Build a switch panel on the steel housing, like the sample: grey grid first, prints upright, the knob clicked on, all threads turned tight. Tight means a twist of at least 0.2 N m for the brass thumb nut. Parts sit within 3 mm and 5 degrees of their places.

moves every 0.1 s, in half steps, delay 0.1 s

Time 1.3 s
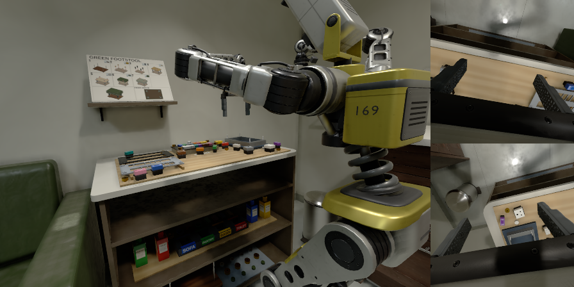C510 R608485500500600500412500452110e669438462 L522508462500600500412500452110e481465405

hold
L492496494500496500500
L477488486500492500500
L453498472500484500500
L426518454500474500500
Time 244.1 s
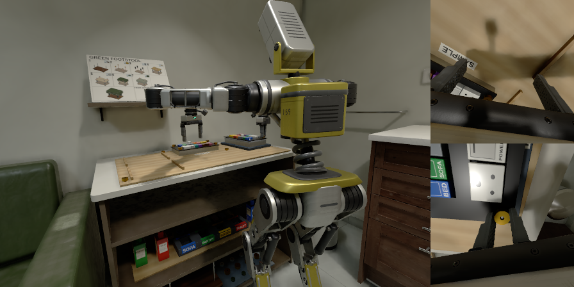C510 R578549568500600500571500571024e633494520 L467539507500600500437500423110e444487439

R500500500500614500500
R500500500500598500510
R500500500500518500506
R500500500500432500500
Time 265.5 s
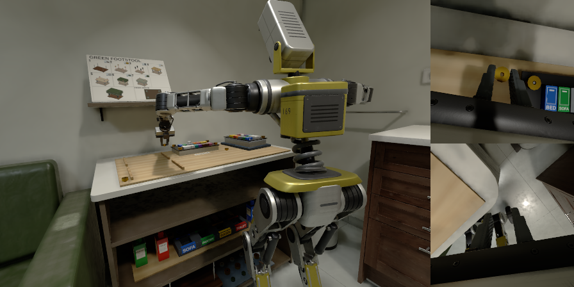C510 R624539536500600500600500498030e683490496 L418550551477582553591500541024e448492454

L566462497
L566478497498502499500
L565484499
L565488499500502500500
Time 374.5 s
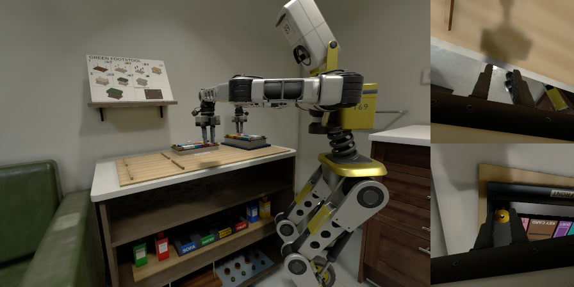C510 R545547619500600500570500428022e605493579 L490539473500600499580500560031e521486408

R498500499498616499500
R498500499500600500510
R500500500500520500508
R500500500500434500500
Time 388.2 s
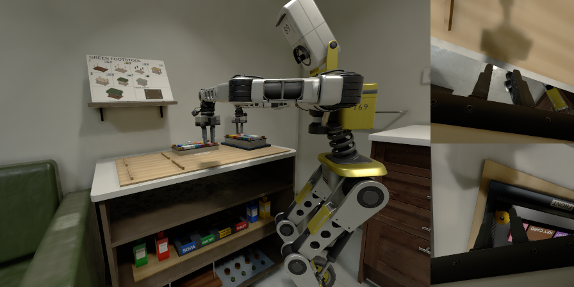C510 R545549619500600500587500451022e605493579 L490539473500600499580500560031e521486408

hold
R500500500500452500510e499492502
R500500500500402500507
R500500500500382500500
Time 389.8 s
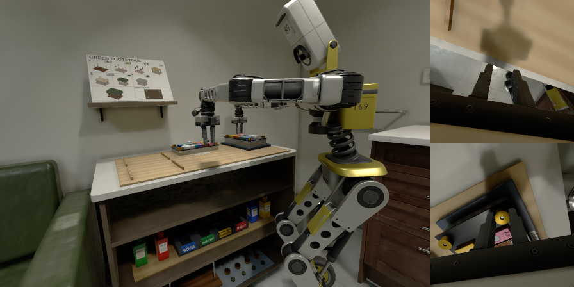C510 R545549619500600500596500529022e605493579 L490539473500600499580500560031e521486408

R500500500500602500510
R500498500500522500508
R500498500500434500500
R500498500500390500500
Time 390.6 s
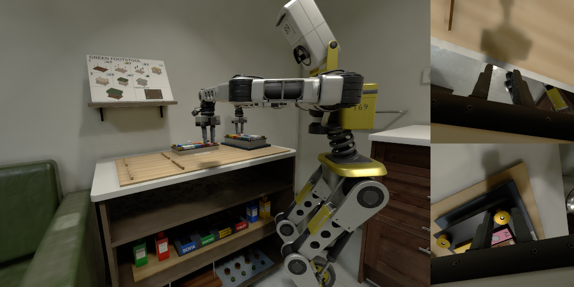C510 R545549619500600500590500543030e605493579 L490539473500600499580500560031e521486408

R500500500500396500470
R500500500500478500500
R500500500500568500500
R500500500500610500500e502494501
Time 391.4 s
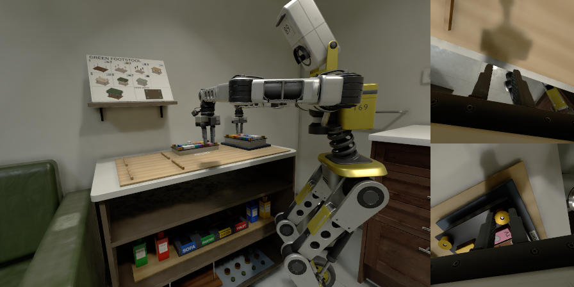C510 R545549619500600500598500519022e605493579 L490539473500600499580500560031e521486408

R500498500500602500510
R500498500500522500508
R500498500500434500500
R500500500500390500500
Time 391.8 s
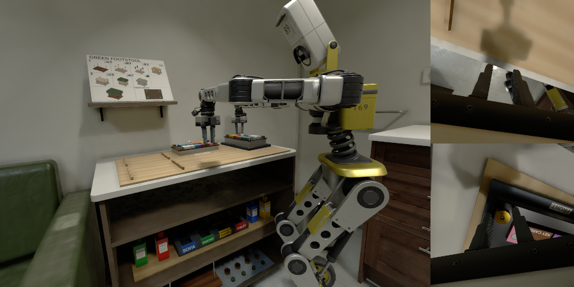C510 R545549619500600500592500461030e605493579 L490539473500600499580500560031e521486408

R500502500500382500500
R500502500500382500500
R500500500500382500500
R500500500499382502500
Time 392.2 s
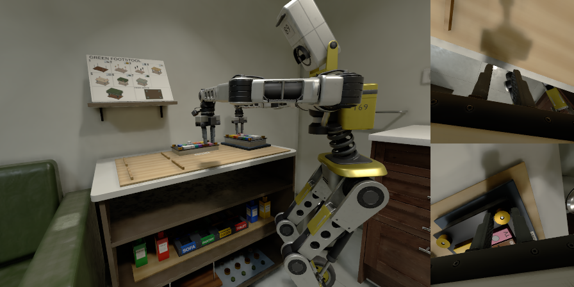C510 R545549619500600500590500543030e605493579 L490539473500600499580500560031e521486408

R500500500499398502470e501492503
R500500500500478500500
R500498500500566500500
R500498500500610500500
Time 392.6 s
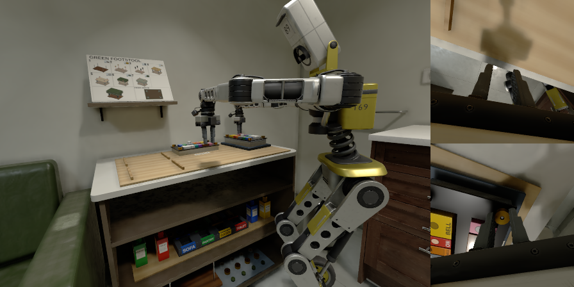C510 R545549619500600500551500586023e605492579 L490539473500600499580500560031e521486408

R500498500500618500500
R500498500500618500500
R500498500500618500500
R500498500500620500500
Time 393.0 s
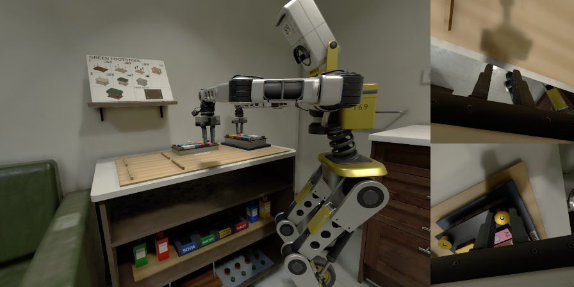C510 R545549619500600500598500519023e605493579 L490539473500600499580500560031e521486408

R500498500500612500500
R500498500500570500500
R500498500500528500500
hold
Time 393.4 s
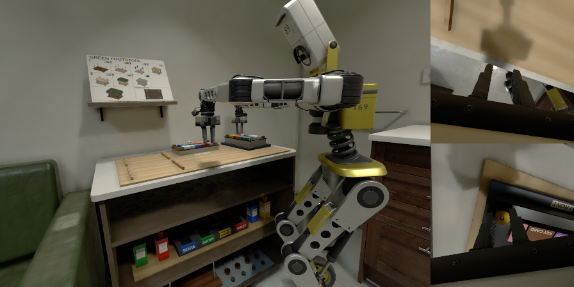C510 R545549619500600500586500450023e606493579 L490539473500600499580500560031e521486408

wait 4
R500496500
hold
hold
R500496500500460500510
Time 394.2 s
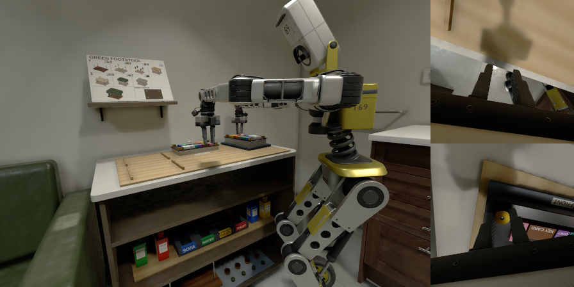C510 R545549619500600500585500447023e606493579 L490539473500600499580500560031e521486408

R500496500500416500507
R500498500500398500500
R500502500500396500500
R500502500500396500500
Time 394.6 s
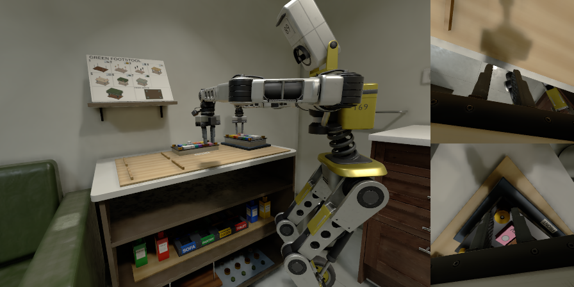C510 R545548619500600500600500504030e605493579 L490539473500600499580500560031e521486408

R501500498500396500500
R501500498500396500500e502494501
R500500500500410500470
R499500502500482500500
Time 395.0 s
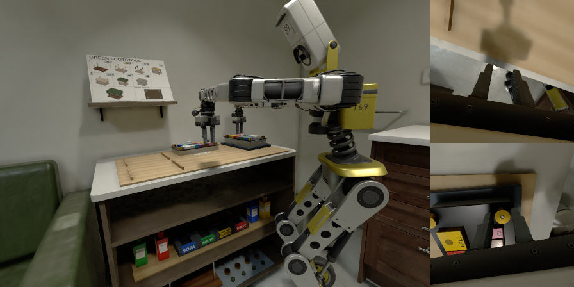C510 R545548619500600500569500572030e605493579 L490539473500600499580500560031e521486408

R500500500500560500500
R500500500500598500500
R500500500500606500500
R500500500500606500500
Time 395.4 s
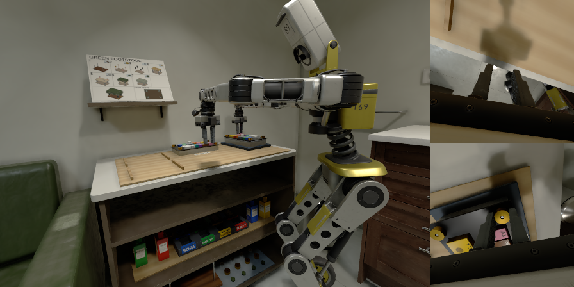C510 R545548619500600500588500547023e605493579 L490539473500600499580500560031e521486408

R500500500500606500500
R500500500500608500500
R500500500500600500500
R500500500500564500500
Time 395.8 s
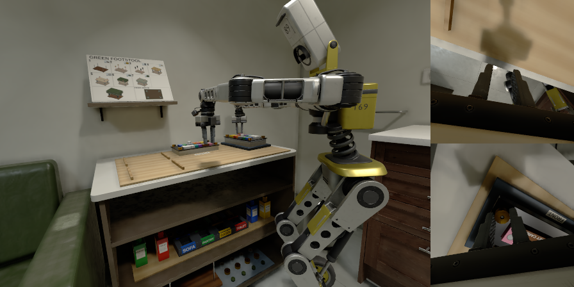C510 R545548619500600500593500464023e605493579 L490539473500600499580500560031e521486408

hold
hold
R500500500500504500500
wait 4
R500500500500502500510
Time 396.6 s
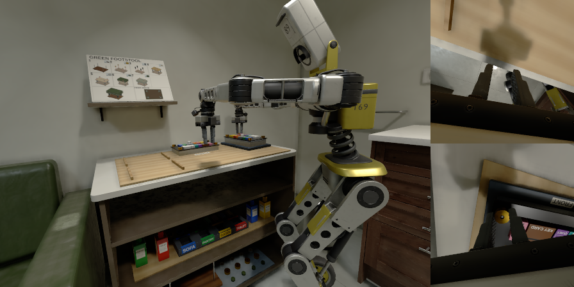C510 R545548619500600500585500448022e605493579 L490539473500600499580500560031e521486408

R500500500500502500509
hold
hold
R500496500
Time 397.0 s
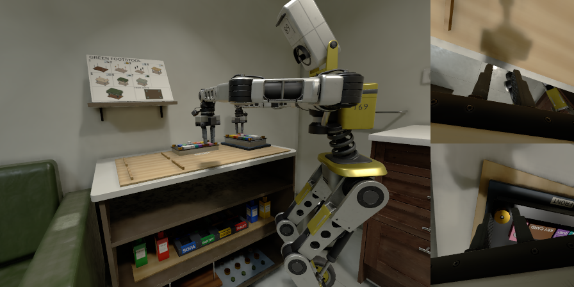C510 R545548619500600500585500447031e605493579 L490539473500600499580500560031e521486408

R500488500
R504474502
R510458506
R526442515
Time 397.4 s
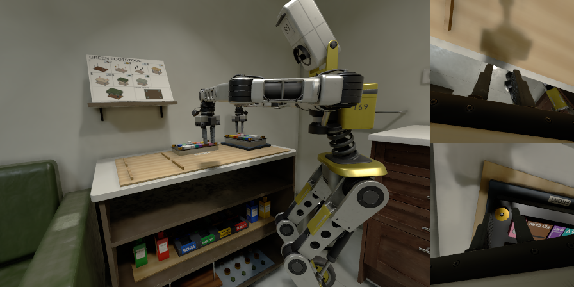C510 R545546619500600500585500447031e606493579 L490539473500600499580500560031e521486408

R546428525
R562422534500502500529
R569424537
R562442532
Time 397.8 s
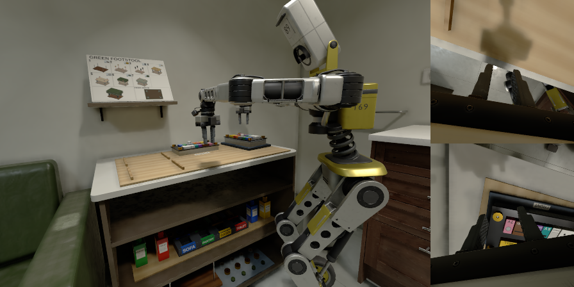C510 R554531624499600500584501446049e610489580 L490539473500600499580500560031e521486408

R546466525
R526486515
R510498506
hold
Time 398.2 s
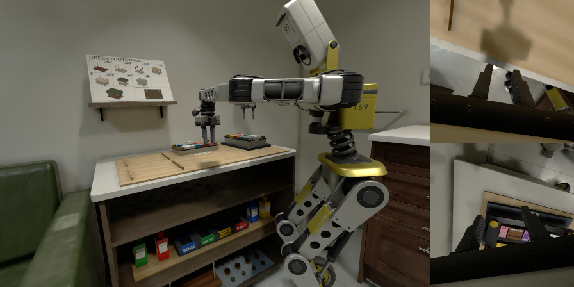C510 R565522630499600500584500446060e613487580 L490539473500600499580500560031e521486408

hold
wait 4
R498502499
hold
hold
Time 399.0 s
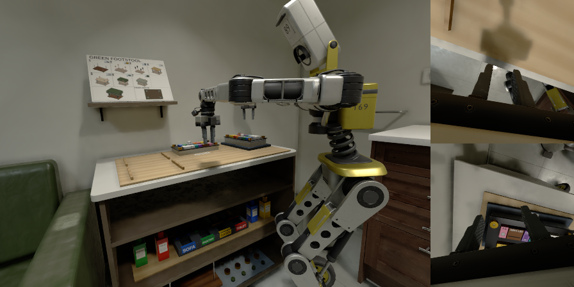C510 R565523630500600500584500446060e613487580 L490539473500600499580500560031e521486408

hold
hold
hold
hold
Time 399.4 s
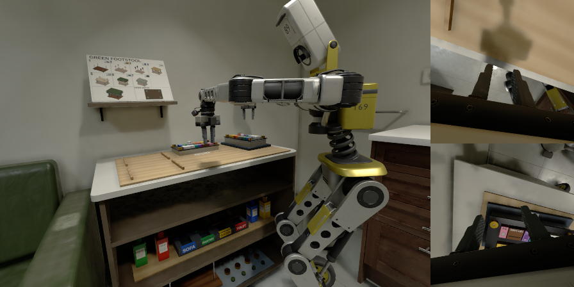C510 R565523630500600500584500446060e613487580 L490539473500600499580500560031e521486408

hold
hold
hold
hold
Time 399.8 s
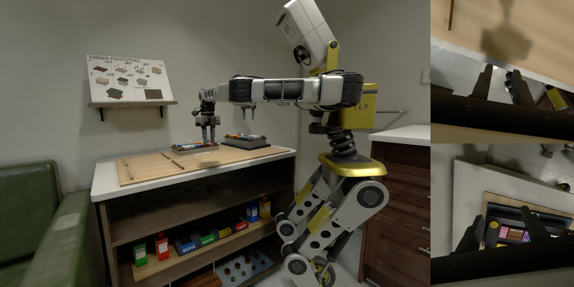C510 R565523630500600500584500446060e613487580 L490539473500600499580500560031e521486408

done
